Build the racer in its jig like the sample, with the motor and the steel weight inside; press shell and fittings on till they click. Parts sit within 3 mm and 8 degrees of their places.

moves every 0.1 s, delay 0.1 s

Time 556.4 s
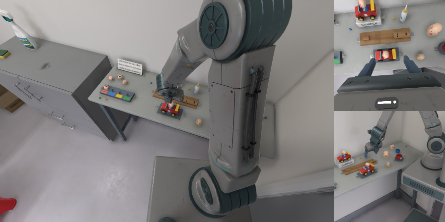C557 R508657368515591540595499467080e526529307

hold
hold
hold
hold
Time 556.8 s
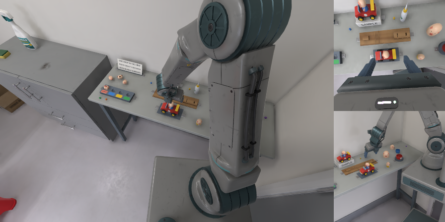C557 R508657368515591539594499467080e526529307

hold
hold
hold
hold
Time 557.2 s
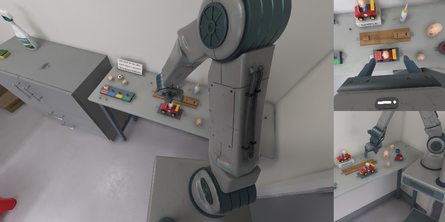C557 R508657368515591539594499467080e526529307

done
